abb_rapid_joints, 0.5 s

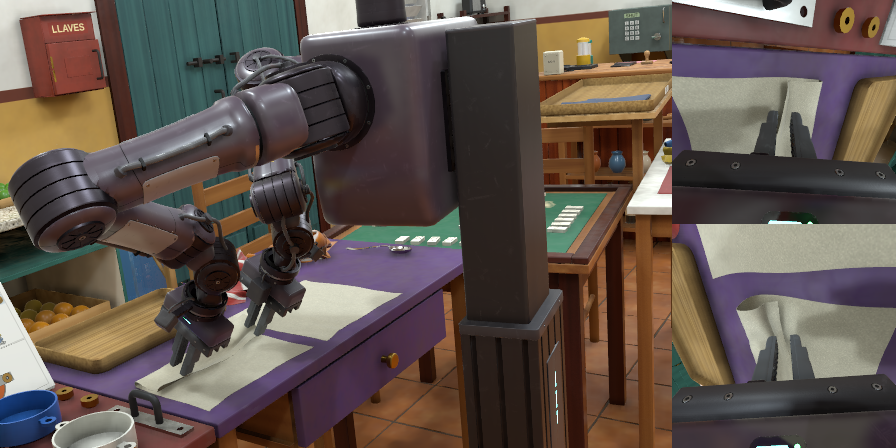R joints 96 -8 -128 116 -75 -35 137, 361 -20 844, 53 -8 -85, -84 13 -53, 14. L joints 75 59 -115 131 -36 -54 39, 391 155 845, 53 -9 -85, 84 -12 53, 14. Torso joints 746. Base. Camera -419 1076 1341, 46 -85 -24, -89 -45 -11
T_ROB_R: MoveAbsJ [95.9,-8.4,-127.6,115.9,-75.4,-34.8,136.8], vmax, fine, tool0;
T_ROB_R: g_MoveTo 13.9;
T_ROB_L: MoveAbsJ [75.2,58.6,-114.8,130.9,-35.8,-54.4,38.6], vmax, fine, tool0;
T_ROB_L: g_MoveTo 13.8;
Set_torso [746.0];
Set_base [0.0,0.0,0.0];

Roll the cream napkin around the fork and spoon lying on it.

T_ROB_R: MoveAbsJ [99.6,2.7,-120.6,120.2,-67.4,-19.3,123.7], vmax, fine, tool0;
T_ROB_R: g_MoveTo 21.9;
T_ROB_L: MoveAbsJ [78.4,53.4,-103.4,130.7,-69.5,-34.3,63.9], vmax, fine, tool0;
T_ROB_L: g_MoveTo 21.8;
